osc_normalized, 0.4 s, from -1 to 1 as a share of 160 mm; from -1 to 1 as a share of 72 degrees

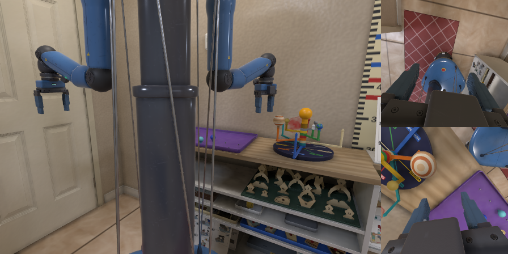R 237 -498 203, 0 -1 -100, -27 96 -1, 62. L 278 450 226, 2 3 -100, 76 -65 0, 94. Base. Camera -704 6 339, 97 -15 -21, -15 -99 -1

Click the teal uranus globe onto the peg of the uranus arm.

[0.454, 0.539, -0.270, 0.004, -0.001, 0.098, -0.32, 0.000, 0.000, 0.000, 0.000, 0.000, 0.000, -1.00, 0.000, 0.000, 0.000]
